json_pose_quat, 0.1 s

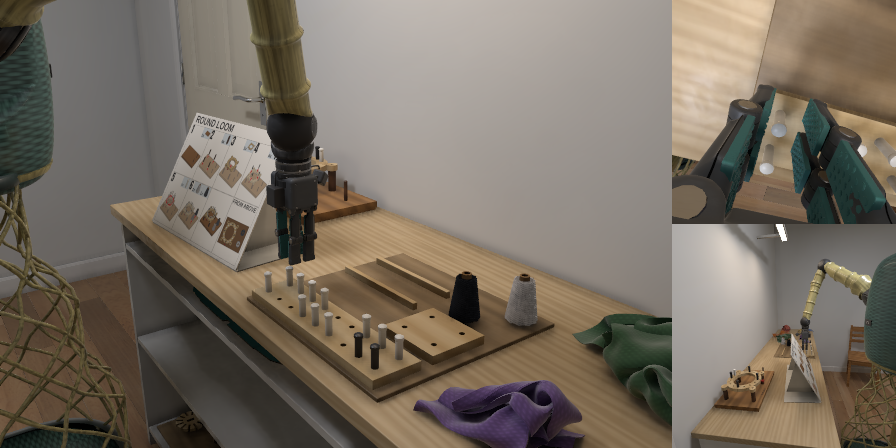R 479 -515 93, 0 1 -100, -3 -100 -1, 26. Base. Camera -96 -1460 521, 55 77 -33, 81 -58 -1
{"arm": {"position": [0.479, -0.515, 0.093], "rotation": [0.003, -1.000, 0.014, -0.002], "gripper": 0.026}, "base": [0.000, 0.000, 0.000]}

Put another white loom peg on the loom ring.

{"arm": {"position": [0.479, -0.516, 0.090], "rotation": [0.002, -1.000, 0.014, -0.002]}}
